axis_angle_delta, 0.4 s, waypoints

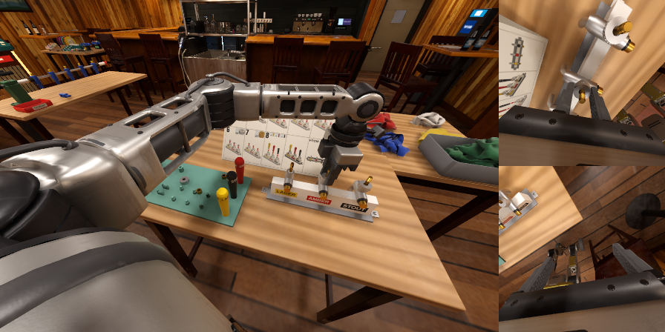R 377 -281 311, 0 0 -100, 0 -100 0, 110. L 502 53 119, 0 0 -100, -85 -53 0, 29. Base. Head 34 42. Camera 109 47 454, 61 42 -67, 57 -82 0

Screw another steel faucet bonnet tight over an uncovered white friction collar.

right position: 0.0 0.0 0.0
left rotation: 0.00 0.00 -1.00 48.6; gripper: 0.0
base: 0.0 0.0 0.0
head: -0.1 -0.1
